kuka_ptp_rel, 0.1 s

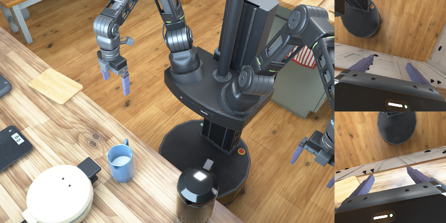R joints -39 4 -27 106 -19 76 17, 434 -198 1067, 0 0 -100, 0 100 0, 110. L joints 47 -10 -1 100 -14 75 -46, 272 538 1067, 0 0 -100, 0 100 0, 110. Torso joints 537. Camera 918 515 1900, -48 -43 -77, -68 74 0

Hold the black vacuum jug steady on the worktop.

R: PTP_REL {A1 1.02, A2 -0.01, A3 1.07, A4 0.04, A5 -0.07, A6 -0.03, A7 0.08}
L: PTP_REL {A1 0.01, A2 0.02, A3 -0.03, A4 0.03, A5 0.01, A6 -0.05, A7 -0.03}
